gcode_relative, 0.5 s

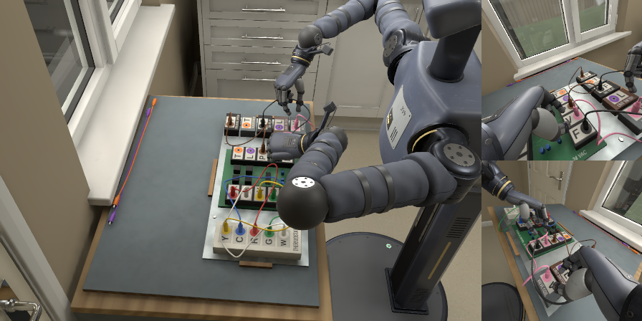R 362 -211 94, -21 35 -91, 82 58 4, 9, tips 15 30 125, 15 64 125, 6 43 74, -10 40 66, -21 39 59. L 402 -30 86, 10 -43 -90, -98 12 -17, 9, tips 15 -30 124, 15 -65 126, 6 -43 70, -10 -40 65, -22 -40 58. Base. Camera 445 889 977, 5 -70 -71, -100 -8 1

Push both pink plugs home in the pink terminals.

T1 G91 G1 X-5.6 Y-7.7 Z36.5 A-10.9 B-8.2 C13.8 S8.9
T1 M100 (little) 0.3 -0.1 1.2
T2 G91 G1 X6.4 Y10.4 Z30.1 A14.3 B2.0 C-14.2 S8.8
T2 M100 (middle) 0.0 0.2 2.1
T2 M100 (ring) 0.1 0.0 1.3
T2 M100 (little) 0.0 0.2 1.1
